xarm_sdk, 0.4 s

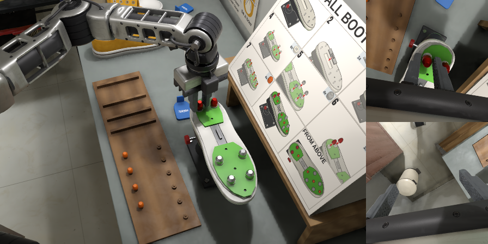R 321 -98 355, 0 0 -100, 0 100 0, 110. L 464 418 181, 0 0 -100, 81 58 0, 23. Base. Camera 474 -176 873, -5 61 -79, 100 9 0
right.set_servo_cartesian([321.1, -97.8, 355.3, 179.9, 0.0, 179.9])
right.set_gripper_position(850)
left.set_servo_cartesian([463.7, 417.7, 180.8, 179.9, 0.1, 125.6])
left.set_gripper_position(174)
base.move(0.0, 0.0, 0.0)

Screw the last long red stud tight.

right.set_servo_cartesian([321.2, -97.8, 355.2, 179.9, 0.0, 179.9])
left.set_servo_cartesian([463.8, 417.6, 180.8, 180.1, -0.1, 149.6])
left.set_gripper_position(74)
base.move(-0.1, -0.1, 0.0)
